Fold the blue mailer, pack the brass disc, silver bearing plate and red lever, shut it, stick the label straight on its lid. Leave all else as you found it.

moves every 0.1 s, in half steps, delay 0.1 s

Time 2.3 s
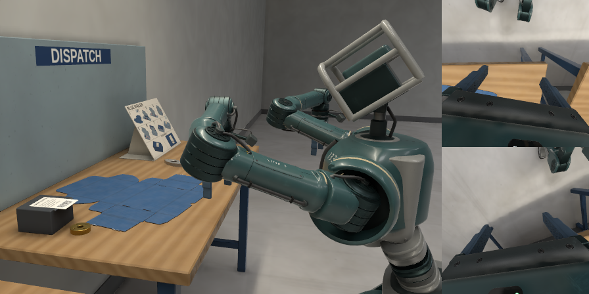C513 R601591624500600499456499410110e555545567 L505588494501600500456500410110e500543420

hold
R500494500 L500494500
R500480500e500482500 L500480500e500482500
R500464500e500464500 L500464500e500464500
R500454500e500454500 L500454500e500454500
R500450500e502454501 L500450500e500454500
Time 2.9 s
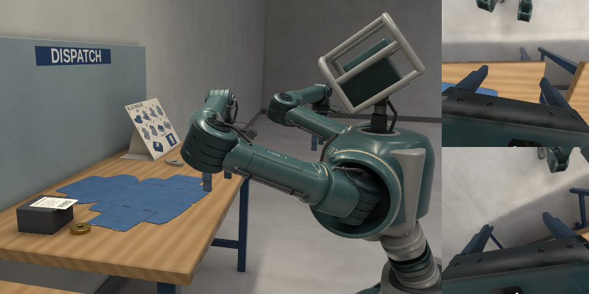C513 R601585624500600499456499410110e555541567 L505582494500600500456500410110e500539420

R500452500e502456501 L500452500e500456500
R500464500e500460500 L500464500e500460500
R500480500e498472499 L500480500e498472499
hold
L500502500
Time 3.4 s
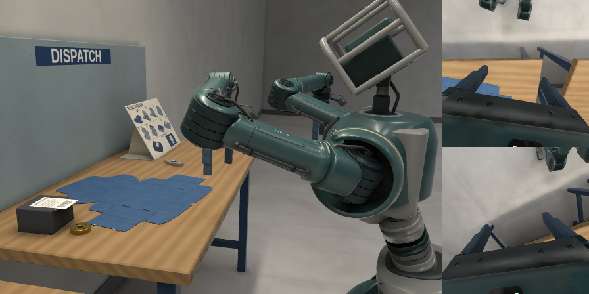C513 R601576624500600499456499410110e555530567 L505572494500600500456500410110e500528420

hold
hold
R503498497
R520488486497496492500
R542474475493494484500
R565456461489490474500
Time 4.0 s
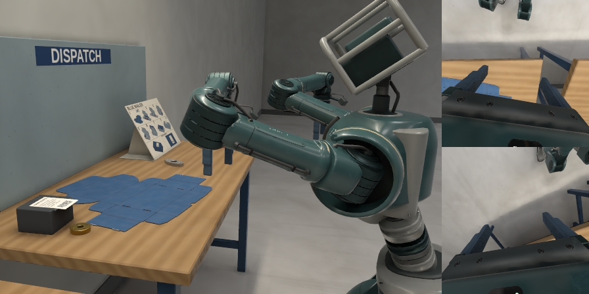C513 R604574622504600498458499409110e555529567 L505573494501600500456500410110e500528420

R582440450484486464500
R585426447480484458500e500494496
R582418450477484455500e501494496
R573410451473488453500e501498498
R565404450469490453500
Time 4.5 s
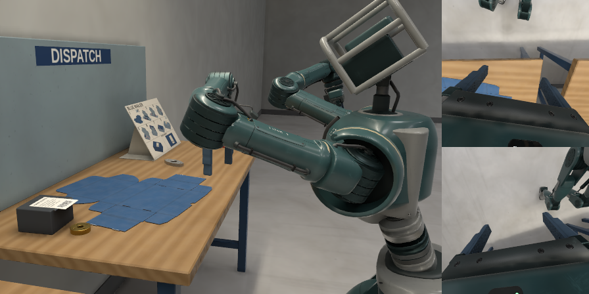C513 R623558611535593486469497405110e555528566 L505573494501600500456500410110e500528420

R553398448466494455500
R541396445464500456500
R525392441462504459500e499506504
R511392438461510463500e498504499
R495396431461516468500e497508501
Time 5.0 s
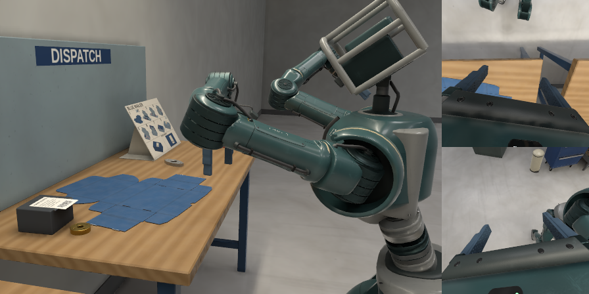C513 R636527594569560460466477409110e555529566 L505572494501600500456500410110e500528420

R479400427461522472500e497508501
R461408425464528477500e496510500
R444418423466534482500e494512498
R429434423470538488500e494516498
R416450424476540495500e493538512
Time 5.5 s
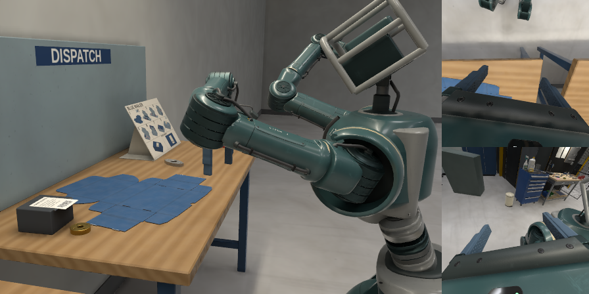C513 R626503574564528428440459431110e554531566 L505573494501600500456500410110e500528420

R404466428483544500500e497556531
R395484433490546505500e502564539
R388504441498544510500e509576549
R385522449505542515500e525584568
R386538458512540518500e549588590
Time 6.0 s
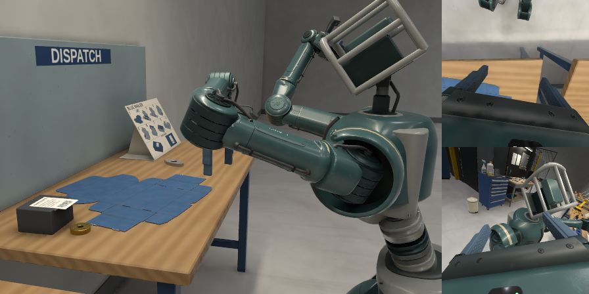C513 R602497557534521408422451460110e554545573 L505572494501600500456500410110e500528420

R388552469518538520500e570582596
R390566481524534520500e579564589
R395576489530530522500e582548577
R401584500534524522500e577536562
R410588510537520521500e574520552
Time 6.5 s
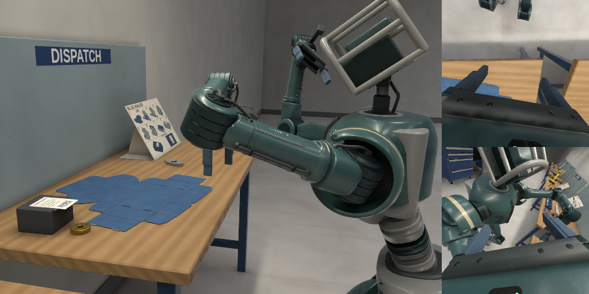C513 R573512550499542409422443474110e571564595 L505573494501600500456500410110e500528420

R417594521541518520500e569512544
R420596529546514520500e566502539
R427598538550510520500e567494537
R433600545555506519500e563486531
R440598554558502516500e562482528
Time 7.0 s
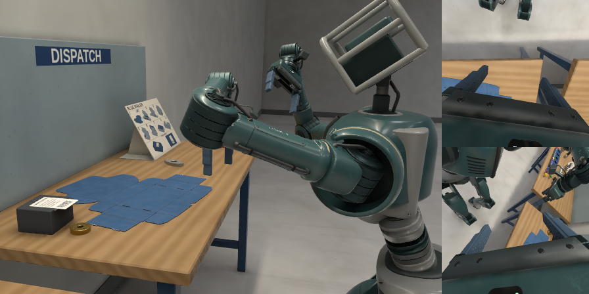C513 R550537555478572434429442460110e589566607 L505573494501600500456500410110e500528420

R447596563563498516500e561476526
R455596571567494515500e557472520
R464594576571490515500e557474518
R479592576574482514500e561472515
R495588569571476510500e558488512
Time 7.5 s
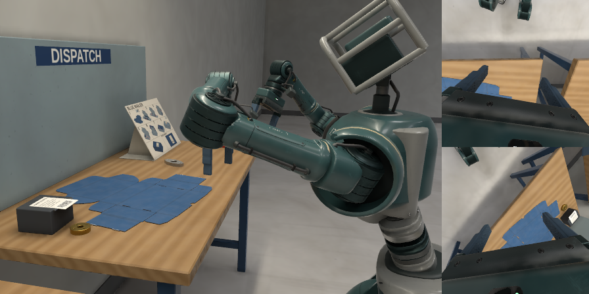C513 R536566574466594489441470425110e607559613 L505573494501600500456500410110e500528420

R507568548557476507500e545502507
R514552529540480503500e533506502
R510528513522488500500e520506504
R505510504e504500500
Re498500499
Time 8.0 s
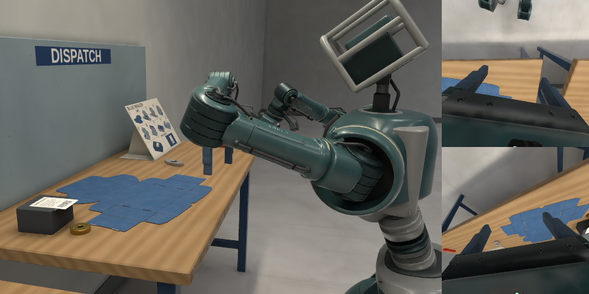C513 R538580583462591518456500410110e615559614 L505572494500600500456500410110e500528420

hold
hold
hold
B505497501
B514493501
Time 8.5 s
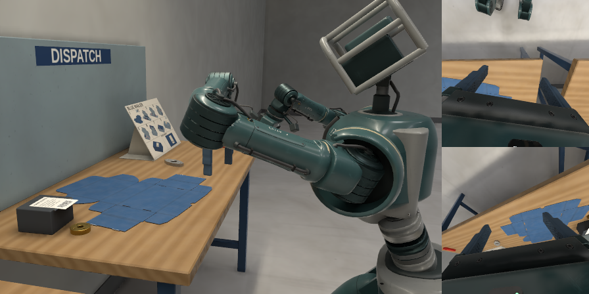C513 R538580583462591519456500410110e615559614 L505573494501600500456500410110e500528420

B525488502
B534483503
B542479505
B549476505
B554473505
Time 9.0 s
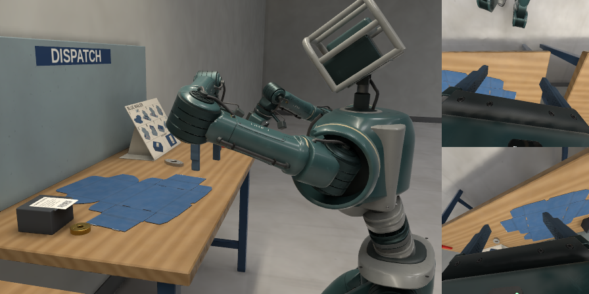C513 R527580595462591518457500410110e604559627 L495572506500600500457500410110e491528432

B557472506
B558471506
B558471506
B556472505
B552474505
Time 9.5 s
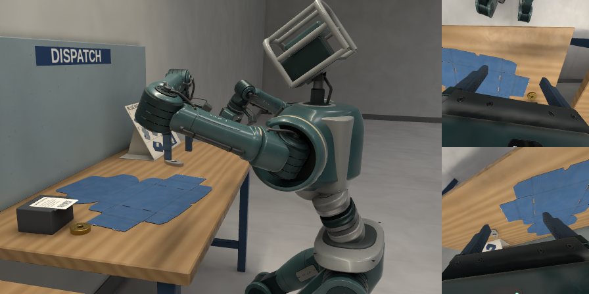C513 R501580624461591517459500409110e574559660 L471573534501600500460500409110e467528462

B547477505
B540481504
B531485503
B521489502
B512494501
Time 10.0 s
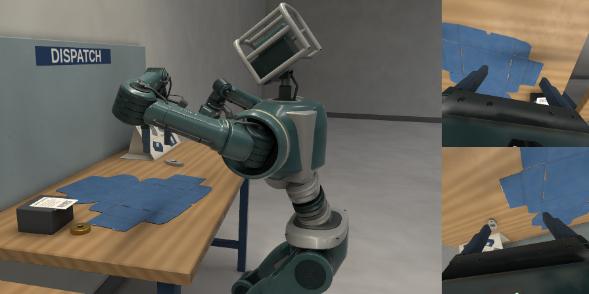C513 R483580642461591516461500408110e558559677 L454573551501600500461500408110e453528478

hold
hold
hold
hold
hold
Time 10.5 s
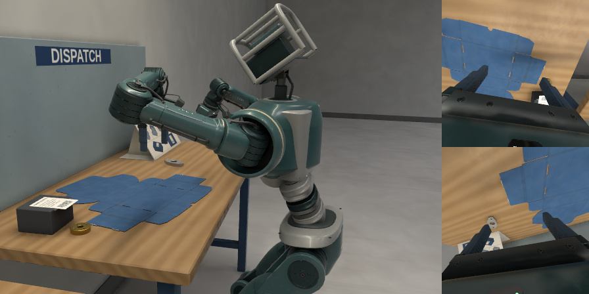C513 R482580643461591517461500408110e557559678 L454572552501600500461500408110e452528478

R484516502500500496460 L484516498500500500460
R466534506497500492460 L463532496499500502460
R444556511494500487460 L438552495501500503460
R432568514492500482460 L425566494503500503460
R426574514492498482460 L417572491501500503460
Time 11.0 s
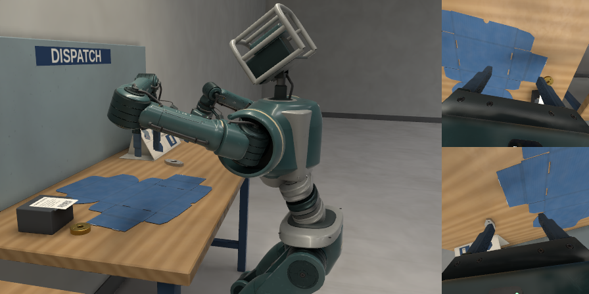C513 R475587644466593514461500408088e551562677 L446579552500600500461500408090e451532477

R426576514492500482460 L417572491501500503460
R425576516492500482460 L417572491502500505460
R425576516494500483460 L417572491502500505460e492528510
R428574515494500483460 L417572491500498504460
R433574513493498484460 L417572493500500504460
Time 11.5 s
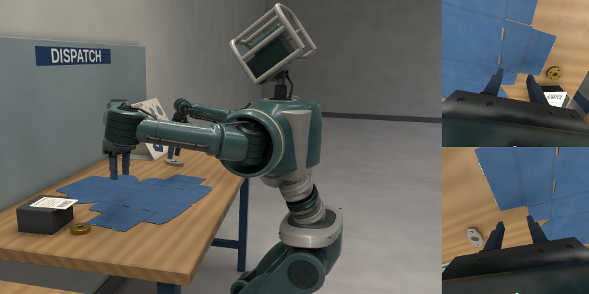C513 R453610649486599506461500408039e529570667 L421601549497600501461500408040e448544479

R450572506495498490465 L419572494502500505464
R470568501498500495500 L423572494
R486554499 L443570497
R495540496 L463566503501500503500
R499524497 L483556506
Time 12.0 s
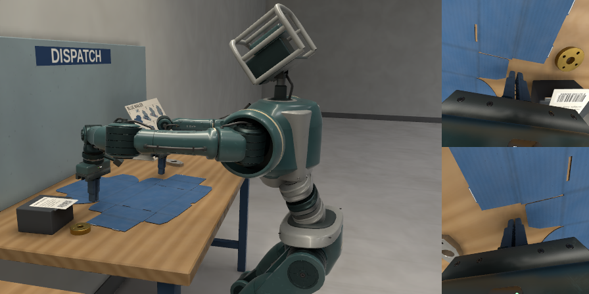C513 R443627649494600502462500408000e521575660 L402621548495600502462500408000e446554486

R500512500 L496544505501500503500
R500510500 L500530504
L501518503
L499510502
hold
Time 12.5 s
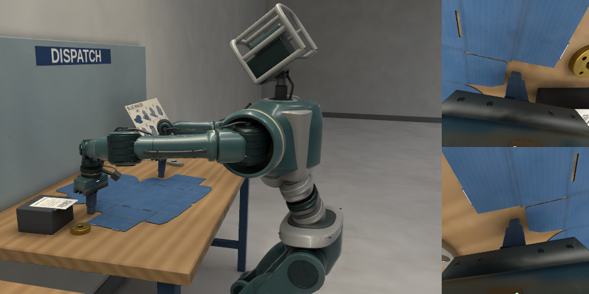C513 R443629649493600503462500408000e521575660 L401629548493600503461500408000e446557487

hold
R498508493 L502508507
R496506488 L502506511
R492504477 L504504517
R488504470 L506504517
R490502475 L504504512
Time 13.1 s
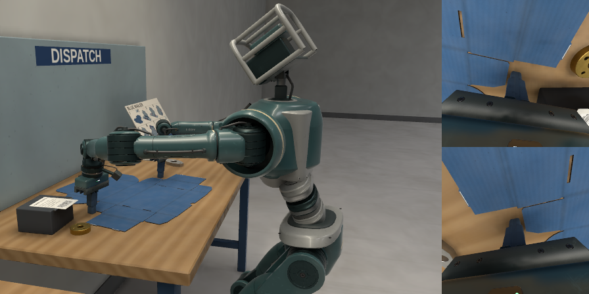C513 R442629646493600503461500408000e520575659 L402629550493600502462499408000e446557488

R495498485
R495484490497500501500
R495470492495500502500
R493456484487498506500
R490450477480498507500
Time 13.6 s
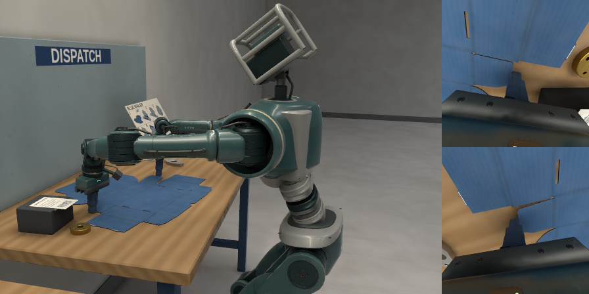C513 R441625644492600501461498408000e519574658 L402629550493600502462499408000e446557488

R482454463479498509500
R479466449483498506500
R473488436492498503500
R470510433503500499500
R472522440510502497500
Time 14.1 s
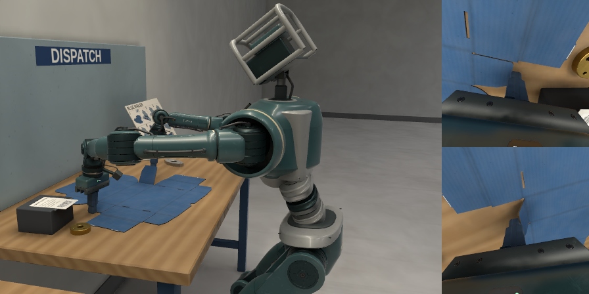C513 R436616632488599489463485408000e517572657 L402629550493600502462499408000e446557488

R476530446513500494500
R481544454510500495500
R485546466505500498500
R492540482503500499500 L502504507
R495532492 L503504510
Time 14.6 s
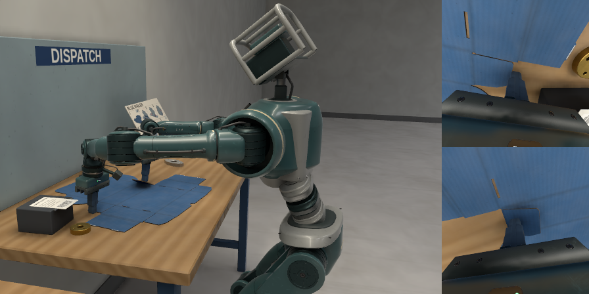C513 R431626619492600498462495408000e507574646 L402629550493600502462499408000e446557488

R497520497 L504502512
R498514499 L507500516
L506492517
L508480518505502498500
L508464523512502496500
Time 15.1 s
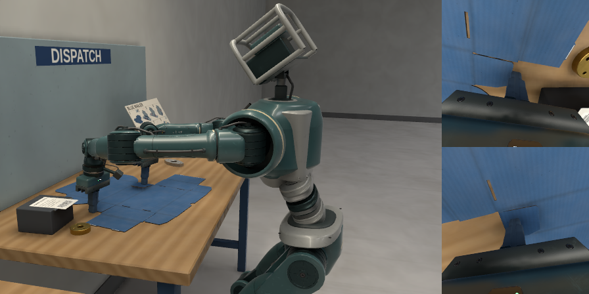C513 R431627620491600498462495408000e507575645 L402627551493600502462499408000e446557489

L511454528518502492500
L515450538523502490500
R500514496 L521456551523504490500
L527476564
L529500574
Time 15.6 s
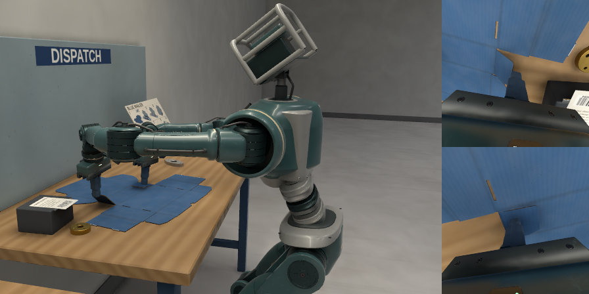C513 R431627620491600498462495408000e507575645 L404615557498599516461514409000e446554486

L528522571496500500500e496498559
L525524561490498505500
L522532554489498506500
L516542543490500505500
L510542530
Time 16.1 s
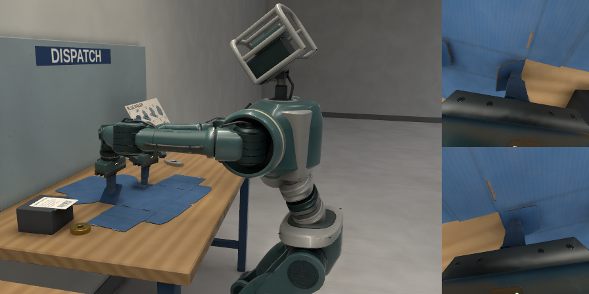C513 R431627620491600498462495408000e507575645 L412621574496599509461507408000e445554501

L506536517
L503526508500500500500
L499518502
L499516502
hold
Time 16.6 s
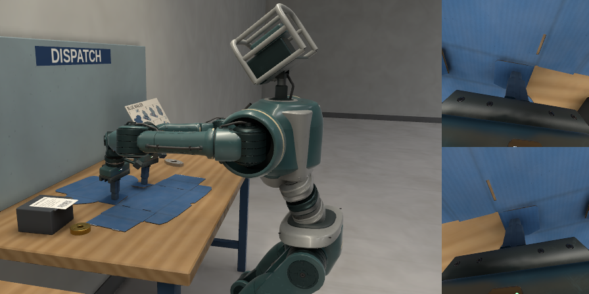C513 R431627620491600498462495408000e507575645 L413627577495600508461505408000e446557507

hold
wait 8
R500496500501500496500 L497496497497498501500
R502474507503500497500 L494476489496498500500
R509450527 L484450470
R520438548 L477440450
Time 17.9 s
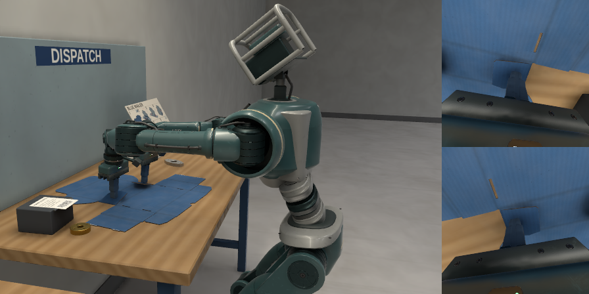C513 R431623621492600500462497408000e506573645 L412624576495600505462503408000e446556506

R530456572 L468456427502500501500
R537480587 L466480412
R548496585501500496500e549502549 L474494406496500500500
R560504566504500495500e552512544 L494502412492500499500
R578508526503500493500e558510544 L535506426493500497500
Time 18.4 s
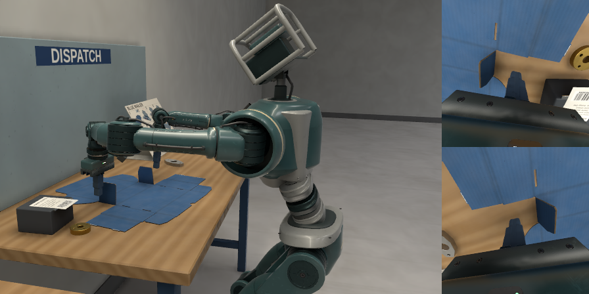C513 R442616641493600501462498408000e516569658 L405616554495600504462502408000e446551489

R592508489501500492500e563512542 L574508441495498496500
R604508470498500493500 L593508448496500494500
R606506464497500492500 L599508450497500492500
R606508464495500490500 L601508451495500490500
R605508462495500490500 L601508451495500490500e523494447
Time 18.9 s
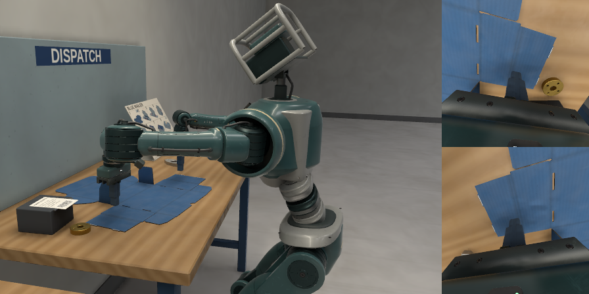C513 R468617637499600500462500407000e534573669 L426617538499600500462500408000e450550470

R604510463495500490500 L600508453497500490500
R597514467497500492500 L594512457497500492500
R568528473496500494500 L567528470496500494500
R536544480 L539544487498498495500
R513548488 L519548496
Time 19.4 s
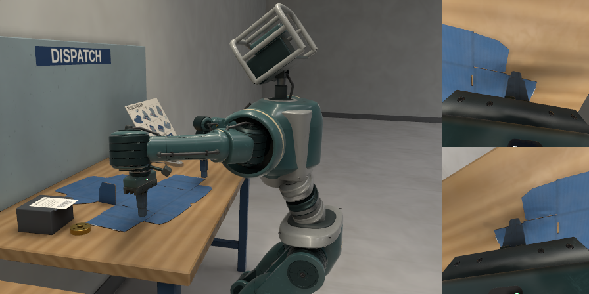C513 R491622629505600498462500407000e549575674 L449622528505600497462499408000e456551457

R503540493499500497500 L508540501
R499528497 L501528503
R498516499 L499518502
R498516499 L499514502
hold
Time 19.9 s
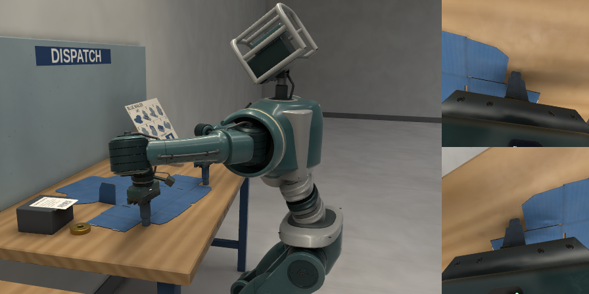C513 R492628628506600498462500407000e550577673 L451629528506600497462500407000e455554457

hold
R500512496 L502512505
R499508491 L505510508
R496506481 L510506513
R495504474498500499500 L511504515
R493500478 L509504510
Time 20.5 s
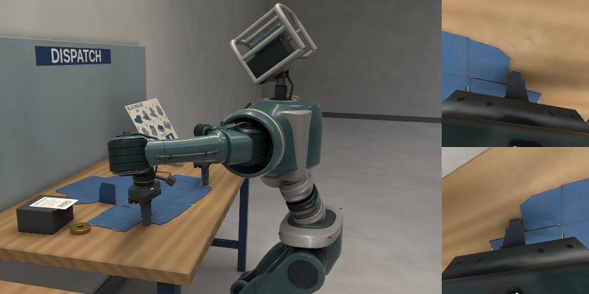C513 R492628626506600498462501408000e549578673 L451628529505600496463499407000e455554458

R495496485
R497482492496500500500
R495468490492500503500
R493456484484500507500
R489450474479500509500
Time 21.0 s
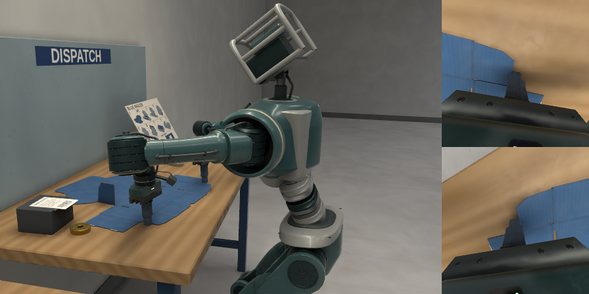C513 R491624623506600495461497408000e547577672 L452628529505600496463499407000e455554459

R485454462479502509500
R479466449484502507500
R473492436495500502500
R472512435504498500500
R474524440510498497500 L505504504
